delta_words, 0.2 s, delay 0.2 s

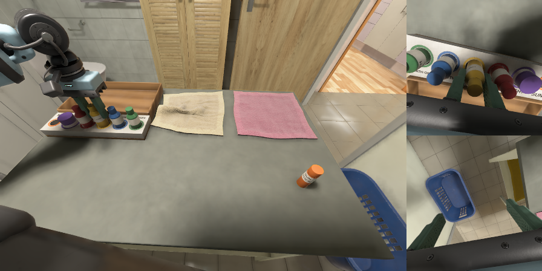R 558 160 87, 0 100 0, -98 0 20, 110. L -317 302 352, 0 100 -1, -100 0 5, 30. Base. Head 11 49. Camera 375, 0 75 66, 100 0 0

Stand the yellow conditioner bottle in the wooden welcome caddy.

R right 0 L down 8 tipaway 0 close 7 E499500
